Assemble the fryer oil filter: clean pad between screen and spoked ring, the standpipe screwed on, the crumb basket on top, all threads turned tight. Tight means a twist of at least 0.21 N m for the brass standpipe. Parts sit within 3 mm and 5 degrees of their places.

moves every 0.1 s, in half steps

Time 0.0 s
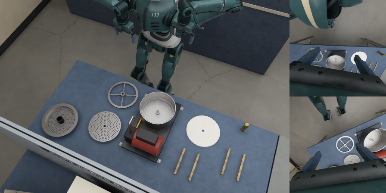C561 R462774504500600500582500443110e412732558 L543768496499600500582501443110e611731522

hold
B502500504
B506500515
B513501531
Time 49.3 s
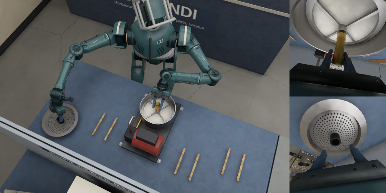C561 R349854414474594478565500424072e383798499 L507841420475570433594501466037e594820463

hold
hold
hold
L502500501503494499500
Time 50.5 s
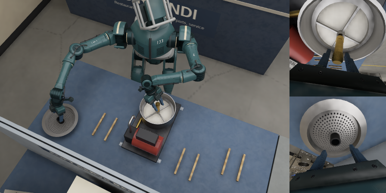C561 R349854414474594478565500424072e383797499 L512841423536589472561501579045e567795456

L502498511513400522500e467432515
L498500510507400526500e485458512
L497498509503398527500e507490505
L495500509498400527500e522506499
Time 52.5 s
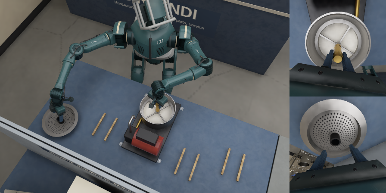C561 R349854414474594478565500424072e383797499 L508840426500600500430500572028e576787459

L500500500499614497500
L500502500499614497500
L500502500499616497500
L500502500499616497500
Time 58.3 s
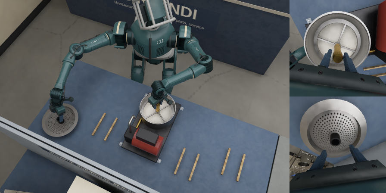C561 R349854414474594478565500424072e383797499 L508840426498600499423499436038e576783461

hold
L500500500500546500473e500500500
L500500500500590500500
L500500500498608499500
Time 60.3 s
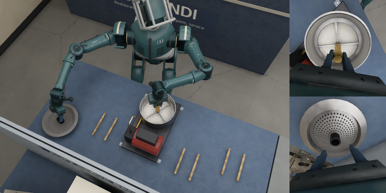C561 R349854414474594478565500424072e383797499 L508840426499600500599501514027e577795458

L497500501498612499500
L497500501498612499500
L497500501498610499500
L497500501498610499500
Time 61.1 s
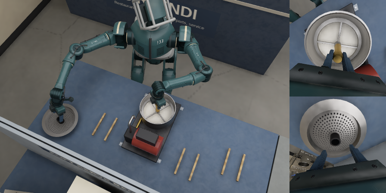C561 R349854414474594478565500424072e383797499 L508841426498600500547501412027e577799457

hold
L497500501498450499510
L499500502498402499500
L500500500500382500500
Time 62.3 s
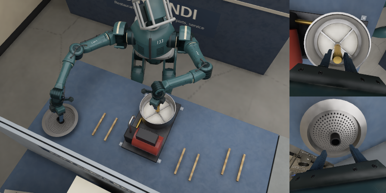C561 R349854414474594478565500424072e383797499 L508841426499600501550500587037e576794458

L500500500502380501500
L500500500502380501500e502484505
L500500500502380501500
L500500500500380500500
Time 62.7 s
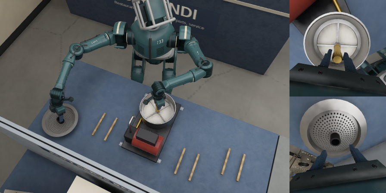C561 R349854414474594478565500424072e383797499 L508841426498600501453498588037e577791459

L500500500500380500500
L500500500502380501500
L500500500502380501500e500482506
L500500500502382501500
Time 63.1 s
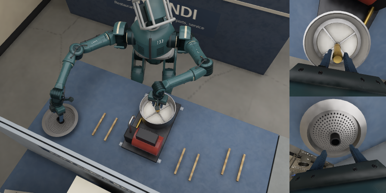C561 R349855414474594478565500424072e383797499 L508841426497600501402497520037e577788459

L500498500502382501500
L500500500502380501500
L500500500500388500500
L500500500500430500500
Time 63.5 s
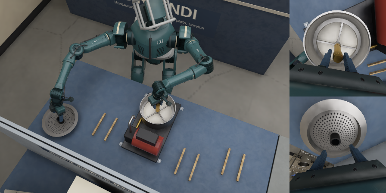C561 R349854414474594478565500424072e383797499 L508841426497600500415497447037e577785461

L500500500500474500500
hold
hold
L500500500500546500473e498498499
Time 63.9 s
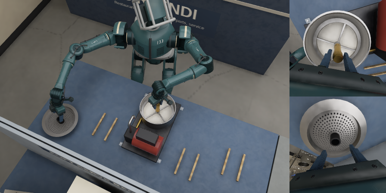C561 R349854414474594478565500424072e383797499 L508841426497600500420497441037e577784461

L500500500498592499500
L500500500496608499500
L500500500496610499500
L498500499498610499500
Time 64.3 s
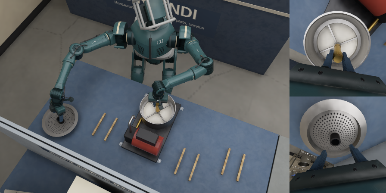C561 R349854414474594478565500424072e383797499 L508841426497600499401498516027e577786460

L498500499498610499500
L498500499498610499500
L498500499496610499500
L498500499496610499500
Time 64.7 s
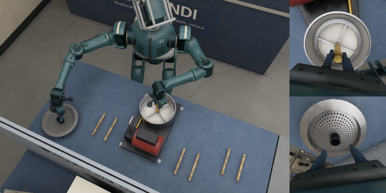C561 R349854414474594478565500424072e383797499 L508841426497600500436498577027e577790459

L496500499496610499500
L496500500496610500500
L496500500496610500500e503506499
L496500500496610500500
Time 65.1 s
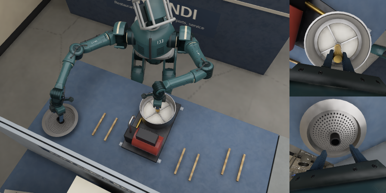C561 R349854414474594478565500424072e383797499 L508841426497600501522500598027e577793458

L496500500494610500500
L496500500494612500500
L496500500494612500500
L495500502496610500500
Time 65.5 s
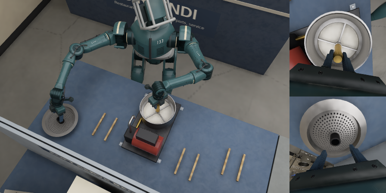C561 R349854414474594478565500424072e383797499 L508841425498600500586502551027e577795458

L495500502496610500500
L495500502497610503500
L497500503497610501500e506502502
L497500503497610501500
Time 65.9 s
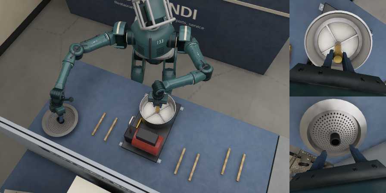C561 R349855414474594478565500424072e383797499 L508841425498600500596502472027e577797457

L497500503497608501500
L497500503497598501500
L497500503497584501500
L497500503497570501500e498526495
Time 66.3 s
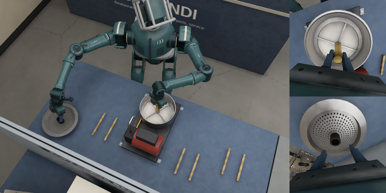C561 R349854414474594478565500424072e383797499 L508841426497600500557502418027e577799457

L497500501498542499500
Le497518497
hold
hold
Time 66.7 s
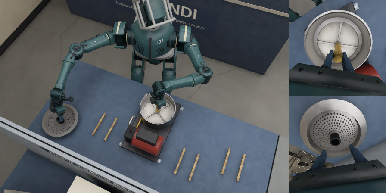C561 R349854414474594478565500424072e383797499 L508841426497600500547501412027e577803456

L497500501500452500510
L497500501502402501500
L499500502502380501500
L502500501502380501500
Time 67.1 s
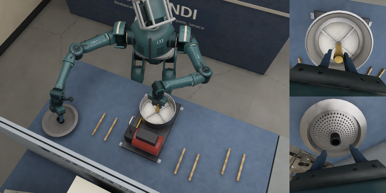C561 R349854414474594478565500424072e383797499 L508841426497600500592502461037e577802456

L500500500502382501500e503486503
L500500500504382501500
L500500500504380501500
L500500500504380501500
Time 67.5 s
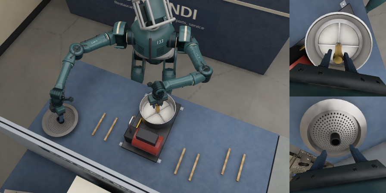C561 R349854414474594478565500424072e383797499 L508841426497600500589503546037e577800457

L500500500502382501500
L500500500502382501500
L500500500502380501500
L500500500504380501500
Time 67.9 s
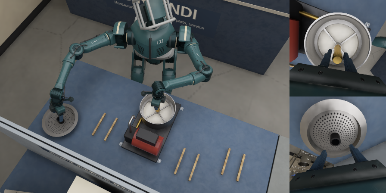C561 R349854414474594478565500424072e383797499 L508841426497600500521501598037e577799457

L500500500504382501500
L500500500502382501500e503486503
L502500501502380501500
L500498500502380501500
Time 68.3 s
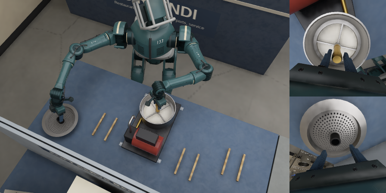C561 R349854414474594478565500424072e383797499 L508841426497600500447498584037e577797457

L500500500504380501500
L500500500504382501500
L500500500502382501500
L500500500502382501500e500482504
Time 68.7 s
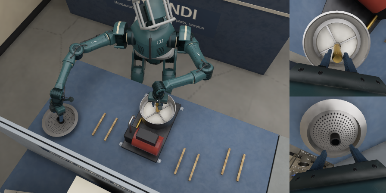C561 R349854414474594478565500424072e383797499 L508841426497600500400497501037e578795458

L500500500504382501500
L500500500504388501500
L500500500502430501500
L500500500500474500500
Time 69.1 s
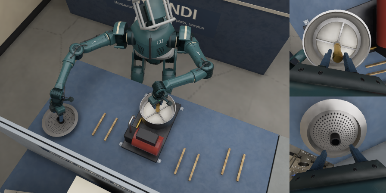C561 R349854414474594478565500424072e383797499 L508841426496600500418497442037e578793458

hold
hold
L500500500498546499473
L500500500498592499500
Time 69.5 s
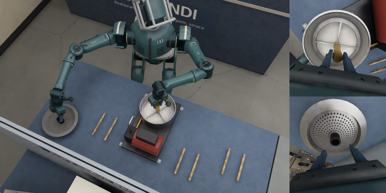C561 R349854414474594478565500424072e383797499 L508841426496600499413496451032e578793458

L500500500496610499500
L499500497496610499500
L499500497496610499500
L496500499496610500500
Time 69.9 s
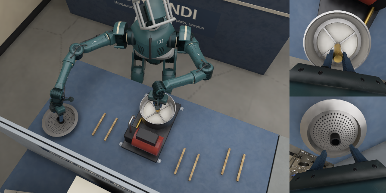C561 R349854414474594478565500424072e383797499 L508841426497600500408497539028e578796458

L496500499496610500500
L496500499496610500500
L494500498496610500500
L494500500496610500500
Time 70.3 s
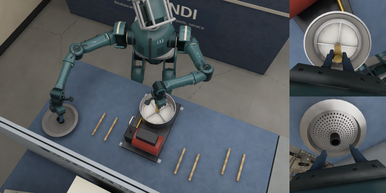C561 R349854414474594478565500424072e383797499 L509841426497600500465499594028e578798457

L494500500496610500500e498500499
L494500500496612500500
L493500502496612500500
L493500502494610500500
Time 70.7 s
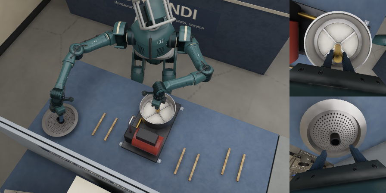C561 R349854414474594478565500424072e383797499 L509841426497600501545501589027e578799457

L493500502493610502500
L493500502495610502500
L494500504495612502500
L494500504495612502500
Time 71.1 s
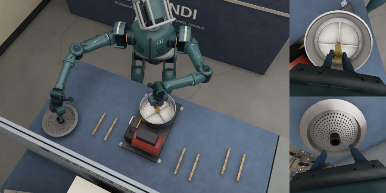C561 R349855414474594478565500424072e383797499 L508841425497600500596503528028e577801457

L494500504497610503500
L494500504497610501500
L496500505497612501500
L496500505497606501500
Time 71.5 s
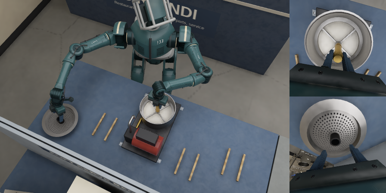C561 R349855414474594478565500424072e383797499 L508841425496600500586503450028e577802456

L496500505497578501500
L499500504499550502500
L499500504500536500500
L499500504500532500500
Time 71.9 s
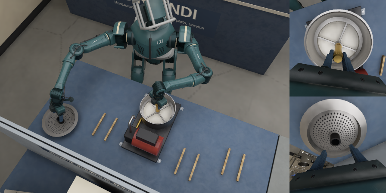C561 R349855414474594478565500424072e383797499 L508841425496600500562503421027e577803456

L499500504498532499500
L496500505498530499500e493526495
L499500504500520500500e486560493
hold
